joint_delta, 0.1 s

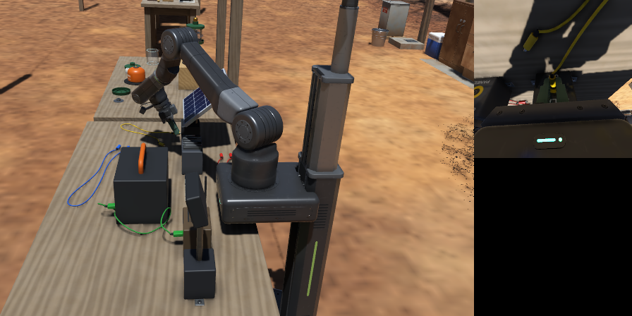R joints 54 73 55 -22 70 137, 307 -577 56, -44 0 -90, 0 -100 0, 11. Torso joints 540. Base. Camera 309 1271 864, -13 -88 -45, -99 12 6

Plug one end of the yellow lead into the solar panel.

R506497512492497500489
